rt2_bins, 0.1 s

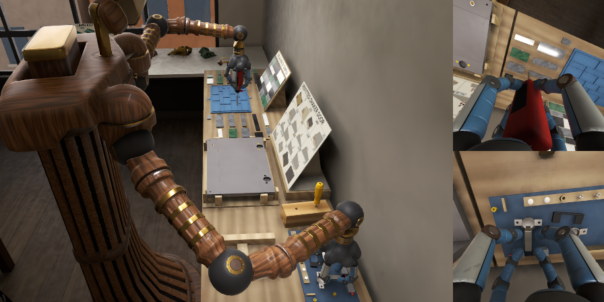R 689 -459 59, -1 0 -100, 86 51 0, 42, tips 0 -31 179, 30 0 179, 0 30 179, -31 0 179. L 619 644 281, -2 0 -100, -83 56 1, 35, tips 0 29 177, 30 -3 177, 2 -26 176, -26 -2 176. Base. Camera 181 -1121 1097, 17 80 -57, 98 -21 -1

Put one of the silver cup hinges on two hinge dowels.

0 128 128 124 128 128 128 201 128 128 128 128 128 128 128 128 128 128 128 128 128 128 128 128 128 128 228 128 128 128 128 128 128 128 128 128 128 128 128 128 128 128
